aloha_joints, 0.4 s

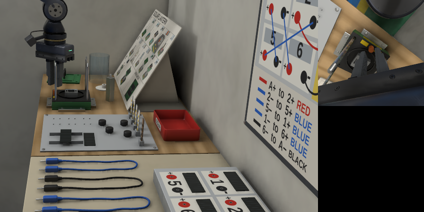R joints -4 33 114 0 32 131, 391 24 873, 0 0 -100, -80 60 0, 20. Torso joints 520. Base. Camera 425 -1413 1283, 19 93 -31, 98 -18 7
[-0.073, 0.584, 1.992, -0.005, 0.564, 2.291, 0.18, 0.520, 0.000, 0.000, 0.000]

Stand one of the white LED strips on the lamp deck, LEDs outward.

[-0.013, 0.417, 1.836, -0.004, 0.885, 2.137, 0.15, 0.520, 0.000, 0.000, 0.000]
